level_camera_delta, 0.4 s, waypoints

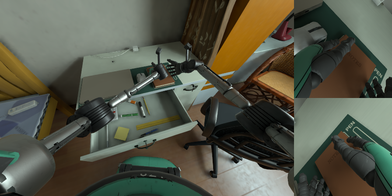R 111 434 555, -89 42 19, 40 51 76, 34, tips 69 88 87, 32 132 108, 6 141 114, -21 133 109, -46 112 95. L 89 442 552, 57 51 64, 82 -43 -39, 34, tips 69 -88 87, 32 -133 108, 6 -141 114, -21 -133 109, -46 -112 94. Base. Head 4 46. Camera 1263, -1 81 59, 100 1 0

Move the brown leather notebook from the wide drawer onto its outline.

R500498500500500500499t501500500i500500500m499500501r504483510l501491506 L500499500500500500499t500500500i500498498m500500500r502516510l503511508 B500500500
